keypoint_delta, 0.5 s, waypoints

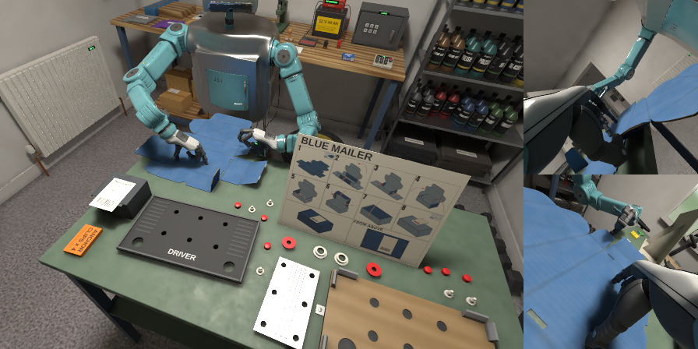R -219 706 771, 3 100 5, 98 -2 -20, 70, tips 13 -13 122, 16 101 125, 6 44 74. L -27 673 823, -71 70 10, 69 71 -10, 29, tips 17 -16 107, 16 -78 107, 6 -44 74. Base. Camera 1540, 4 70 71, 100 -6 0

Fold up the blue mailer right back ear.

R499517500511499501480502507t503506501i500489502m500500500 L419476520556527495547553496t500500500i500500500m500499500 B500500500
